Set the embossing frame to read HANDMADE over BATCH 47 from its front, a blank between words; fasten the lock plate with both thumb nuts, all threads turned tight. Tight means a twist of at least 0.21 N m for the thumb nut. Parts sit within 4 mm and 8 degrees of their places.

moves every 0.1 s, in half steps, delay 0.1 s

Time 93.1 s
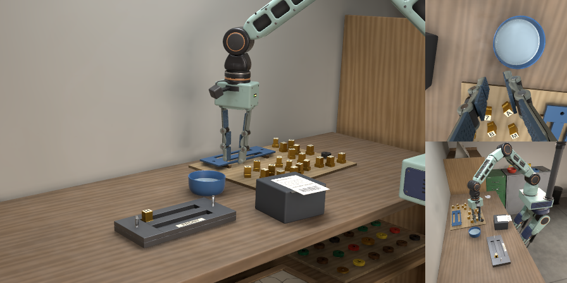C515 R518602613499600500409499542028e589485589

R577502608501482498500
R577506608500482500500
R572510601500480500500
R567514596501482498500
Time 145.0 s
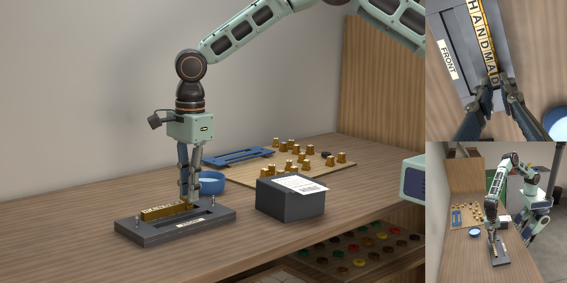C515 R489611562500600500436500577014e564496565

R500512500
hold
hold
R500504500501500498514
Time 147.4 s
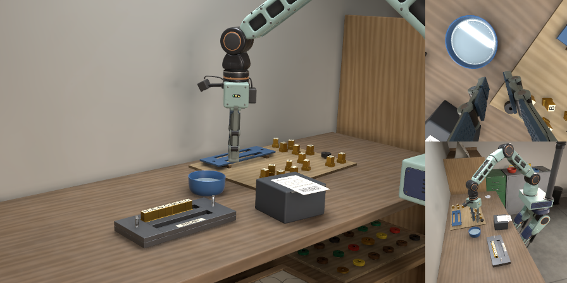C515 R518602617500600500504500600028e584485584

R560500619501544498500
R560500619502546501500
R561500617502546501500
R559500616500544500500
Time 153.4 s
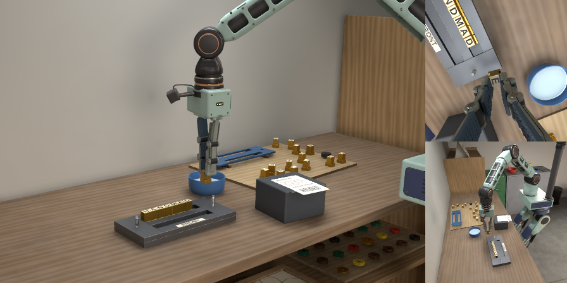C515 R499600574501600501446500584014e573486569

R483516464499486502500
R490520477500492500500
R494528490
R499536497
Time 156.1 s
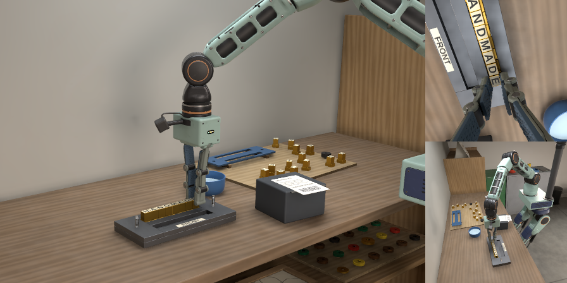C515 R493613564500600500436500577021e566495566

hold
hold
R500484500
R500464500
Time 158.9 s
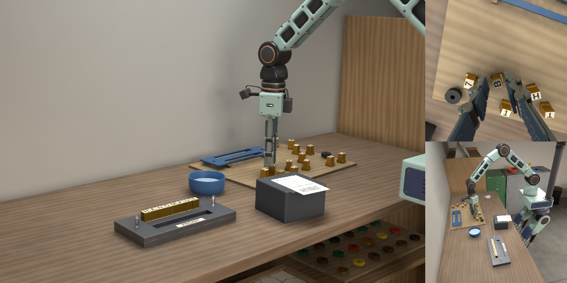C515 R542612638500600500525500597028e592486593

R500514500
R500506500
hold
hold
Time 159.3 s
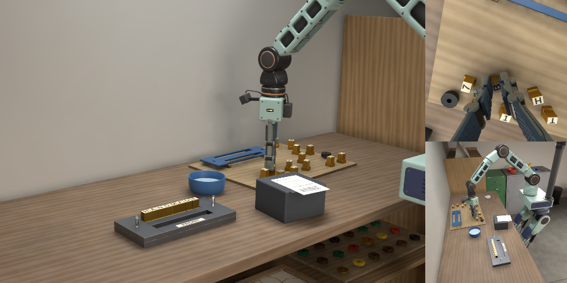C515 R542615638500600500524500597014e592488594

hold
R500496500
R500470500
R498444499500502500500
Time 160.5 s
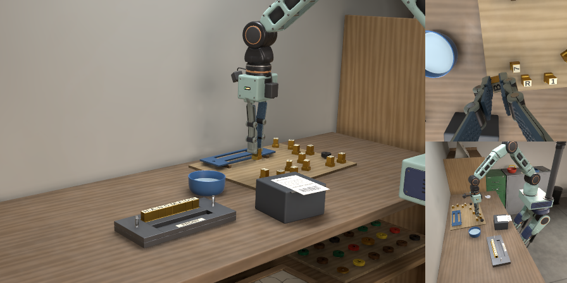C515 R528598617500600501565500576014e589478578

R428496388499570502500
R428498388499570502500
R428502388500570500500
R428502388500570500500
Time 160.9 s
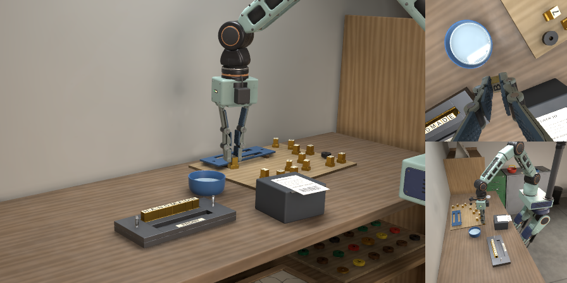C515 R515597595500600501592500540014e580478564

R427500390499570502500
R429500391499568502500
R426502387499570502500
R429506389499570502500
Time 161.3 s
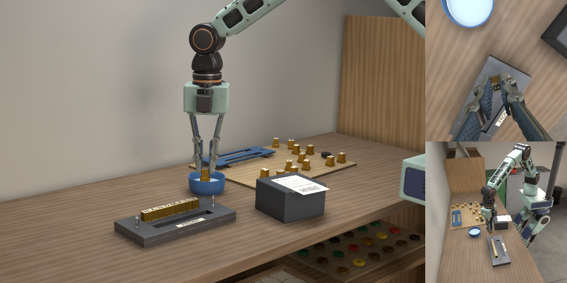C515 R497598568501600500598499482014e571484549

R430510391499568502500
R435514396501564503500
R444518412502554501500
R456520429499544502500
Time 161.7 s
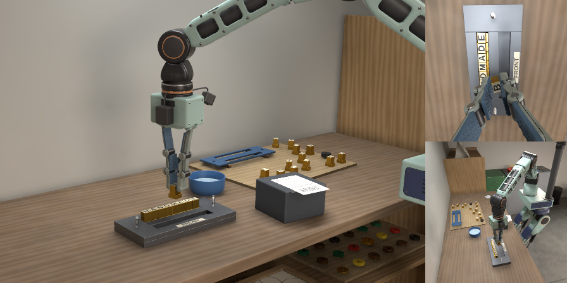C515 R482600545500600500578500437014e562494535

R471522456499530502500
R483524476499516502500
R492532489499508502500
R497538496
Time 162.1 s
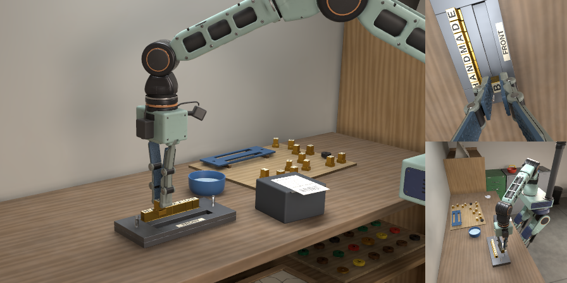C515 R476605536500600500564500423014e557503528

R500526500
hold
hold
hold
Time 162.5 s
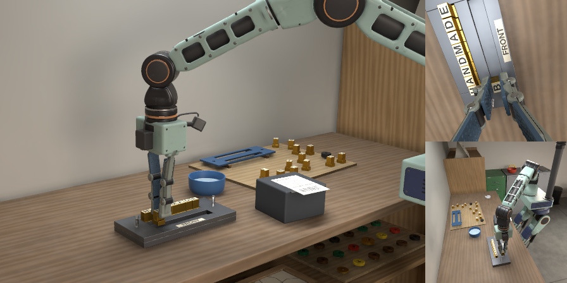C515 R476610536500600500564500423014e556505528

hold
R501500498
R499502497
R499506497
R498510499
R500510500
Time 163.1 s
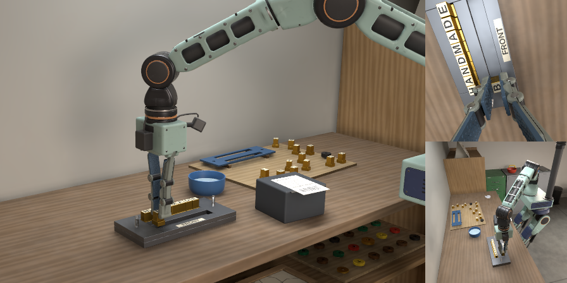C515 R476610536500600500564500423014e556505528

R500510500
R500510500
R500510500
R500506500
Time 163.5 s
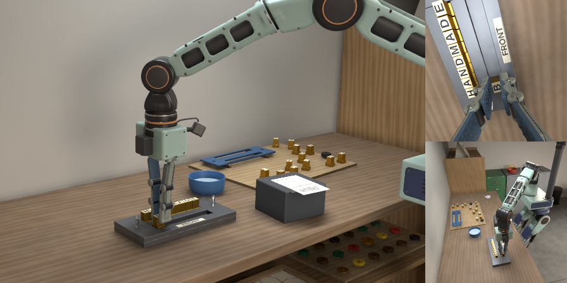C515 R476612536500600500564500423014e555507528

hold
hold
R500502500500500500514
hold
hold
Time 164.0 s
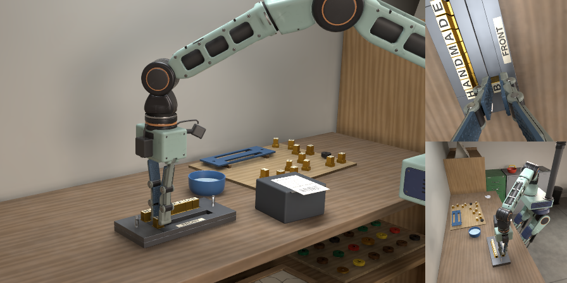C515 R476613536500600500564500423014e555507528

hold
hold
hold
R500488500
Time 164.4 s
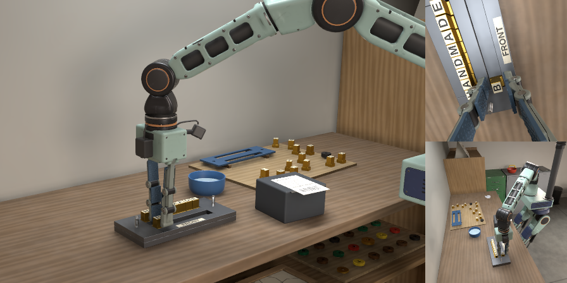C515 R476614536500600500564500423028e555507528

R500468500
R503460504500498500500
R504472509500496500500
R511484522501492498500
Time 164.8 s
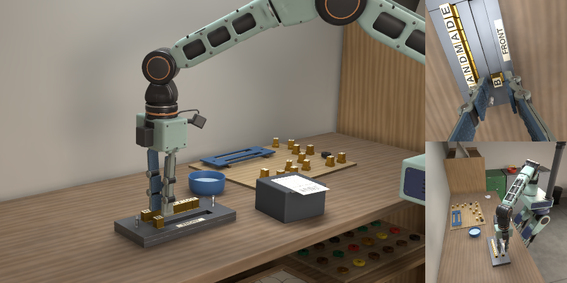C515 R476607536500600500565500424028e557504528

R516488533501488498500
R526488550500484500500
R534488565500478500500
R540488579500472500500
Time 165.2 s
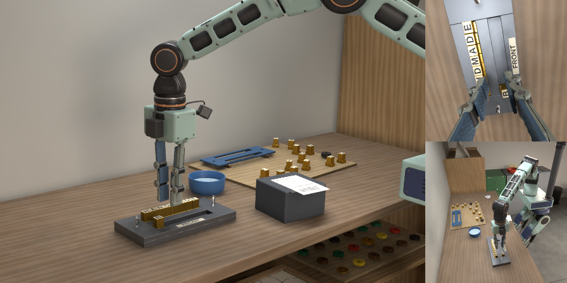C515 R481605545500600501572501431028e559499531

R548490595498466499500
R555490607498462499500
R561490617501460498500
R562494618501458498500
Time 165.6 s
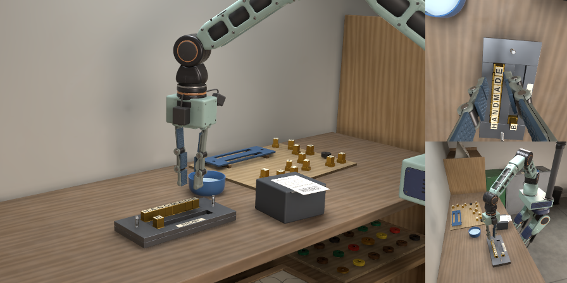C515 R492603566500600500588500452028e564491543

R562496623501458498500
R564498624500456500500
R562498623500456500500
R564500624501456498500
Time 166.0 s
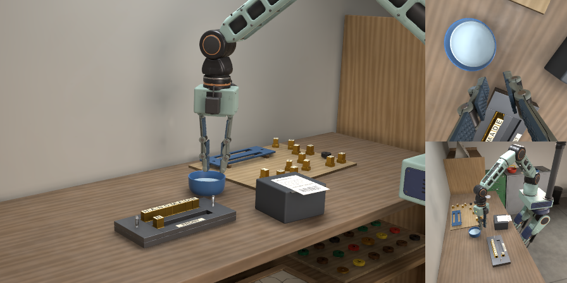C515 R506602593500600500599500483028e571485558

R562500623501456498500
R562500618500458500500
R565500622500458500500
R561500620501458498500
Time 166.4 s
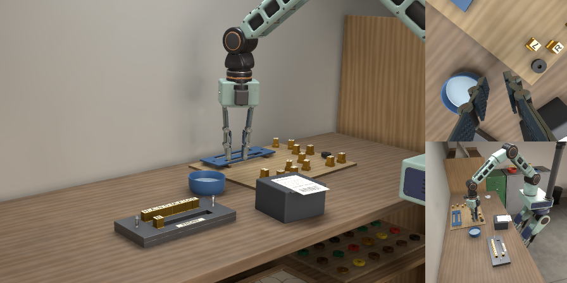C515 R520602619500600500599500516028e578484573

R562500623501456498500
R564500624500456500500
R564500624500456500500
R562500623500456500500
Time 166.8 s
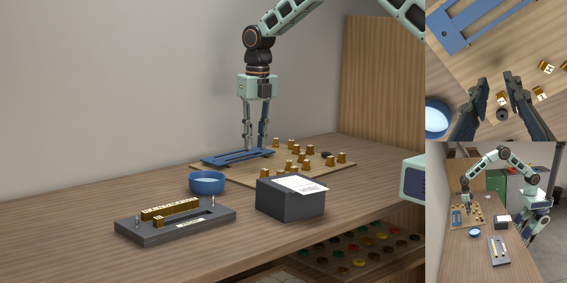C515 R534602646500600500588500547028e585488589

R562502618500456500500
R564504619502456501500
R563506621502456501500
R559510616502458501500
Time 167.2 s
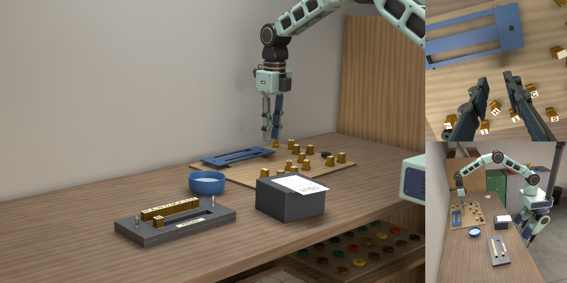C515 R548602673500600500568500573028e593498604

R555512610503462499500
R550512598503466499500
R541512585502470501500
R535514572505474503500
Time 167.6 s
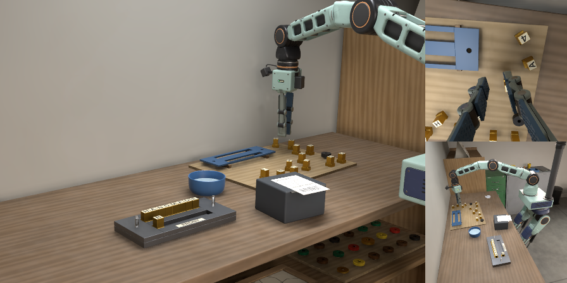C515 R560604695500600500545500589028e599517618

R527516557512480504500
R519514541512486502500
R510514528510490503500
R503514515
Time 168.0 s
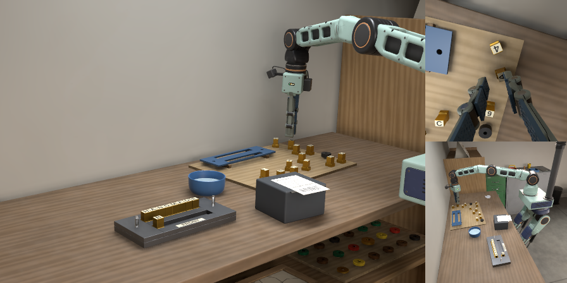C515 R565608706498600505532496595028e602529623

hold
R499500502
hold
hold
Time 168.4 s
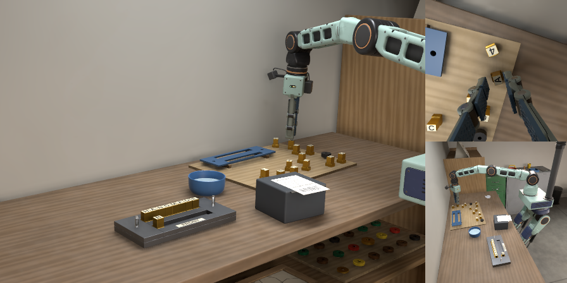C515 R566609708497600507531494595028e603530623

R498512504503500499500
R497522505
R498528504502500501500
R499524502502500501479
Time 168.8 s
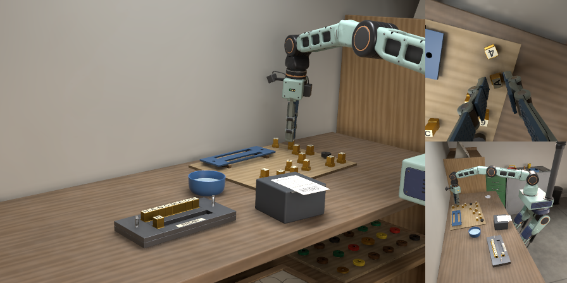C515 R565612708497600508531493595028e602531623

R500514500
hold
hold
hold
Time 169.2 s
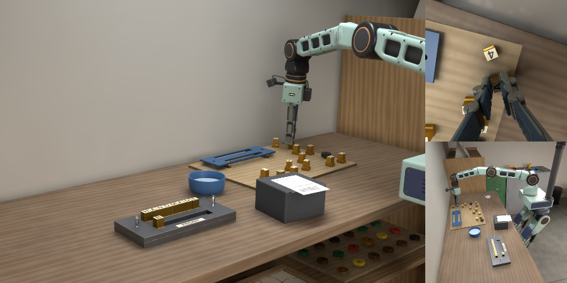C515 R565615709497600508531493595015e602532623

hold
R500494500499500502500
R500470500497500505500
R500444500496500507500
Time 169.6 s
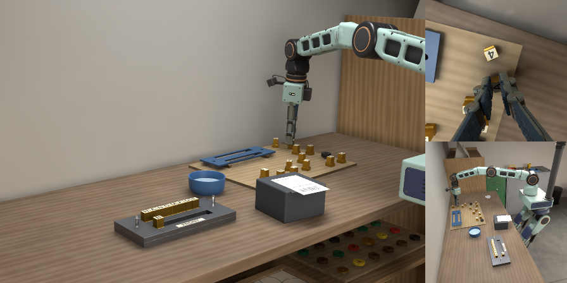C515 R565614708496600508531494595014e602532623

R497446494497502505500
R492466485496504500500
R485480472494510499500
R481482459492514498500
